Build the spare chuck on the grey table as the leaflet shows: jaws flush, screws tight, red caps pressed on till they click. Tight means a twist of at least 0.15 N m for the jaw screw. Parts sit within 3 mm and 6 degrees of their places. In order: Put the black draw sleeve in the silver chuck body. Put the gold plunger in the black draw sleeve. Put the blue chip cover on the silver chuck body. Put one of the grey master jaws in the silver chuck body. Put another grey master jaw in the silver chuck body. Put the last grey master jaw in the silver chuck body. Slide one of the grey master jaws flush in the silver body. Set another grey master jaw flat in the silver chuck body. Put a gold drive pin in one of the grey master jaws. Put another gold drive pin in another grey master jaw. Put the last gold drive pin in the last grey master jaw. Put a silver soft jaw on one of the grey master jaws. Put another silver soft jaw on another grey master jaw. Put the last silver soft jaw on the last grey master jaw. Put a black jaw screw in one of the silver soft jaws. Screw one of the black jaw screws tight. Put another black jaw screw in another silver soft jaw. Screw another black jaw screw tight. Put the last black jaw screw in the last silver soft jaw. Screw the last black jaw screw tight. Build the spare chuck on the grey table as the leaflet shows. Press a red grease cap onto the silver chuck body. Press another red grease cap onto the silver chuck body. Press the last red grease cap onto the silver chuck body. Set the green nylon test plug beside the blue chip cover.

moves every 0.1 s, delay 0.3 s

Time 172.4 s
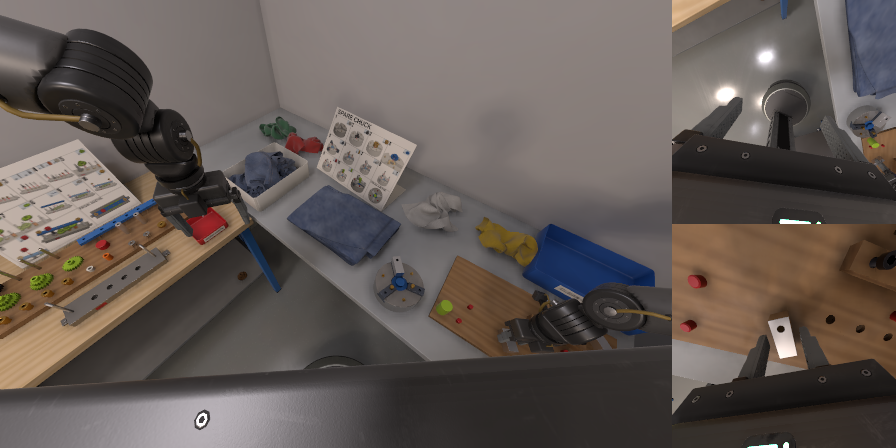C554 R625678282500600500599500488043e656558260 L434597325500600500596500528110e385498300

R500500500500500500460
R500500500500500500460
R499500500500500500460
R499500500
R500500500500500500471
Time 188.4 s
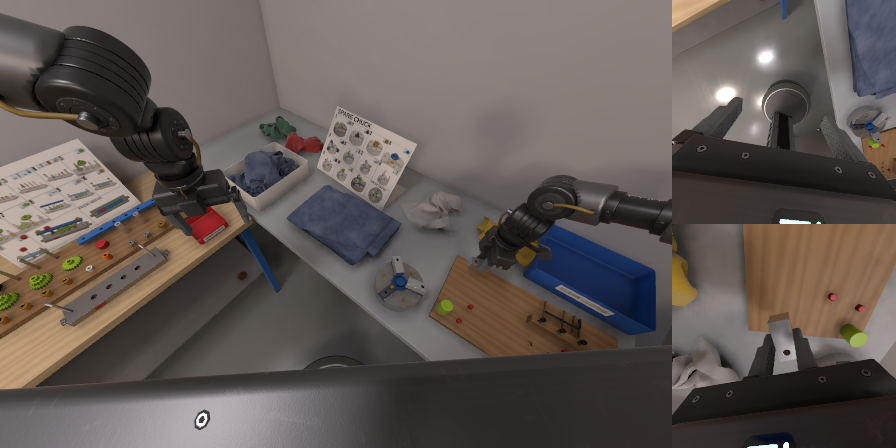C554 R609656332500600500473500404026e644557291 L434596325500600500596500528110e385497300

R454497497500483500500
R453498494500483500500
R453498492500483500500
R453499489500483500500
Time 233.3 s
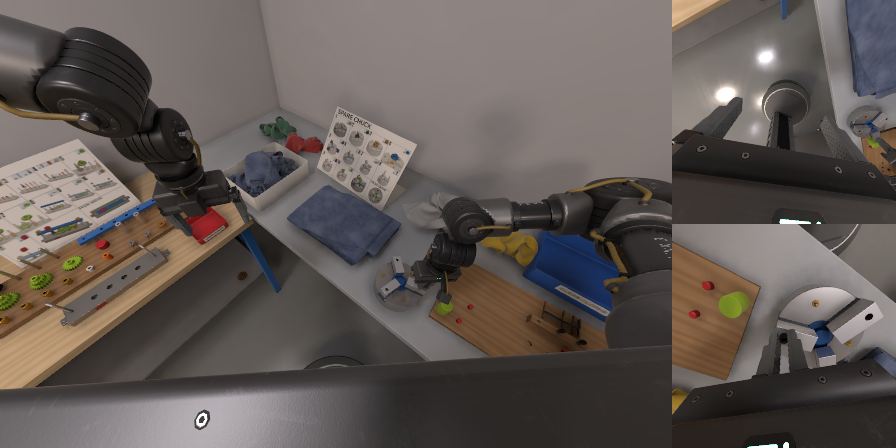C554 R565662316500600500400500495012e621570314 L434597325500600500596500528110e385498300

hold
R500500500501496500500
R500500500500475500500e499496502
R500500499500453500500
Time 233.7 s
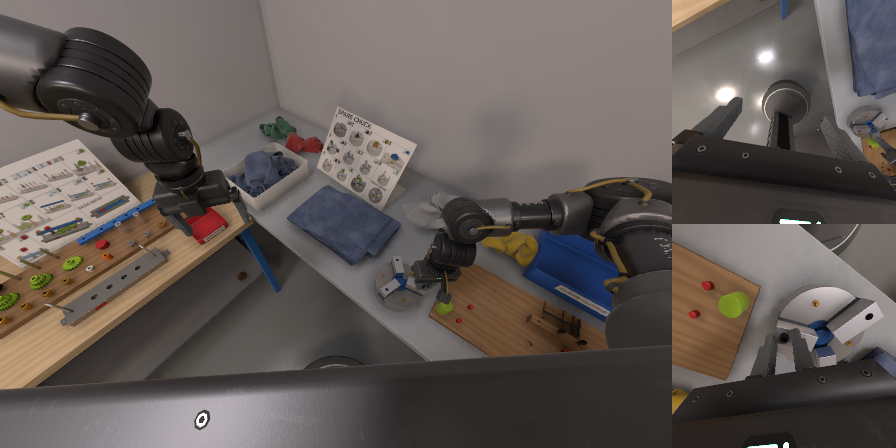C554 R565662316500600500400500495022e621570314 L434597325500600500596500528110e385498300

R499500500500440500500
R500500500500438500500
R500500500500438500500e499496502
R501500499500438500500
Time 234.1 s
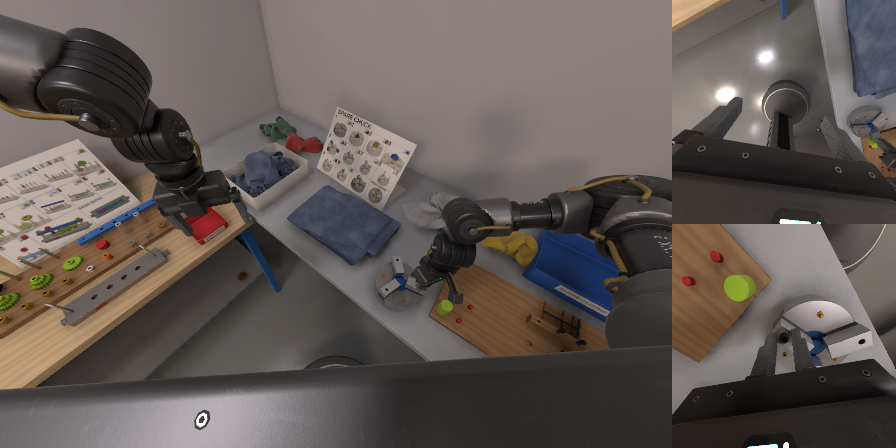C554 R565662316500600500412500452022e621569315 L434597325500600500596500528110e385498300

R500500499500438500500
R500499500500438500500
R500499501500438500500e497495503
R500500500500437500500
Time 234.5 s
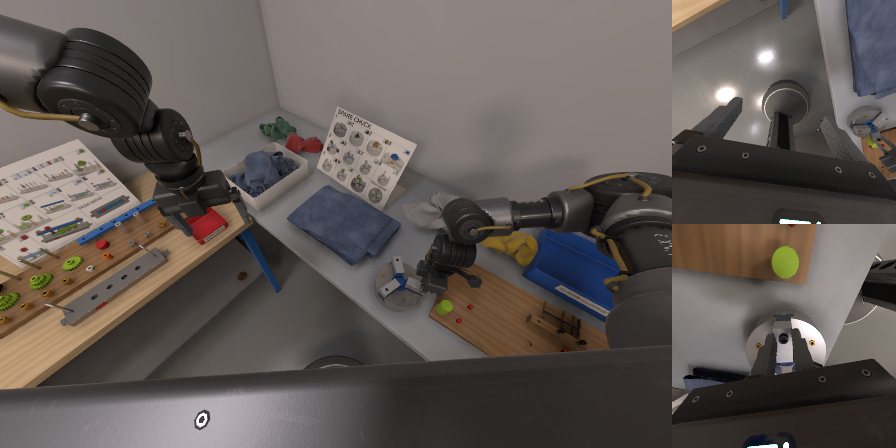C554 R565662316500600500482500402022e621568315 L434597325500600500596500528110e385498300

R500500500500437500500
R500500500500438500500
R500500500500438500500e498495503
R500500500500438500500
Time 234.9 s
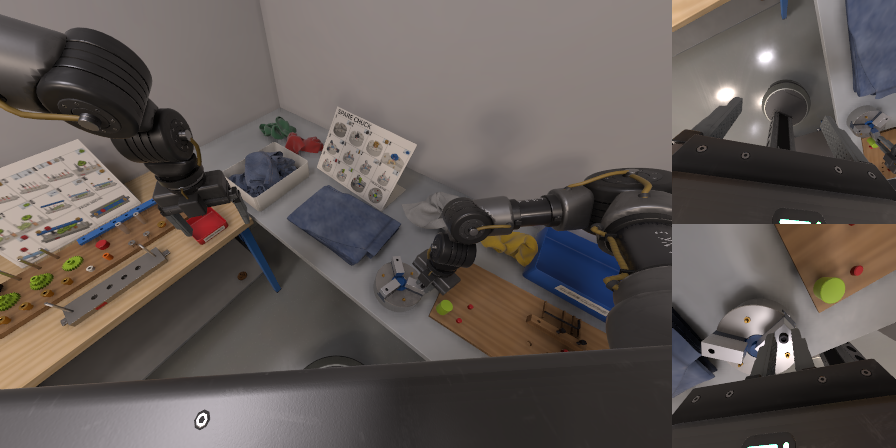C554 R565662316500600500565500424022e620567316 L434597325500600500596500528110e385498300

R500499500500438500500
R500500499500438500500
R500500499500438500500e499496502
R500500500500438500500
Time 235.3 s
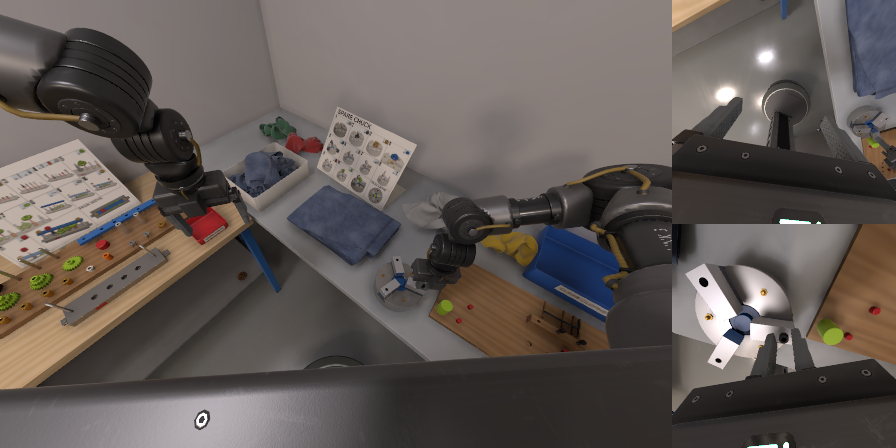C554 R565662317500600500600500503022e619565317 L434597325500600500596500528110e385498300

R500500501500437500500
R500500500500438500500e499496502
R500500500500437500500
R500499500500437500500
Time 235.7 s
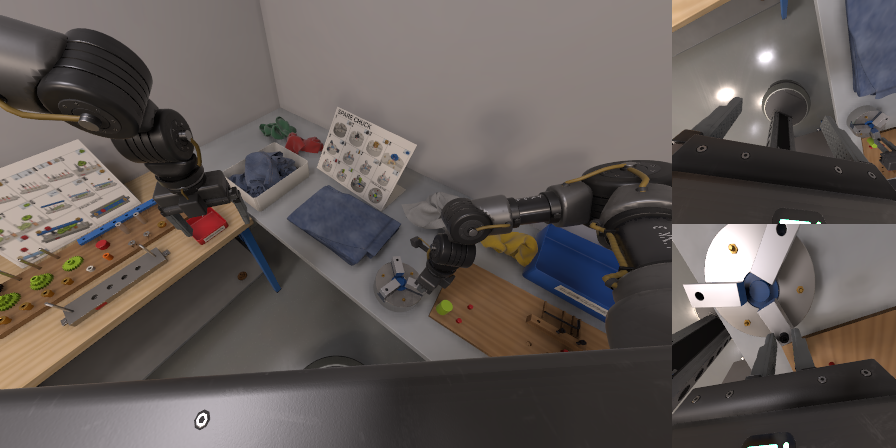C554 R565662316500600500561500579022e619564318 L434597325500600500596500528110e385498300

R500500500499438500500e499496502
R500500500499438500500
R500500500500438500500
R500500499500442500478e499496502
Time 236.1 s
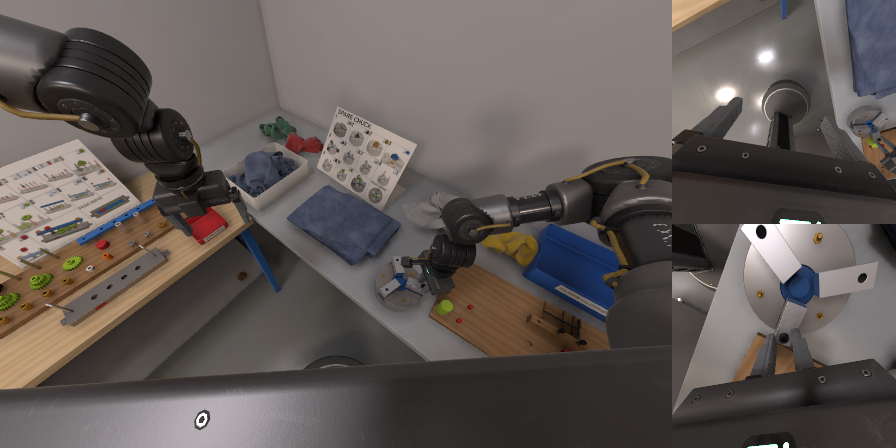C554 R565662316500600500477500597022e618563318 L434597325500600500596500528110e385498300

R500500499500462500500
R500499500500485500500
hold
R500499500500504500500
